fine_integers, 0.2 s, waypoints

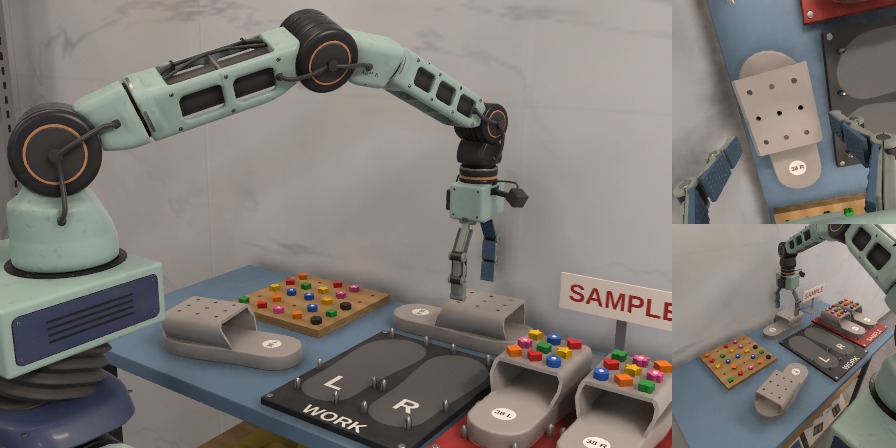R 640 -264 102, -1 0 -100, -100 -7 1, 114. Base. Camera -497 -849 536, 76 60 -25, 61 -79 -1
64029,-26400,10151,22924,-21352,-88,11395,0,0,0

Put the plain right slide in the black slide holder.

64096,-26286,7784,22955,-21346,-84,11398,-24,25,0
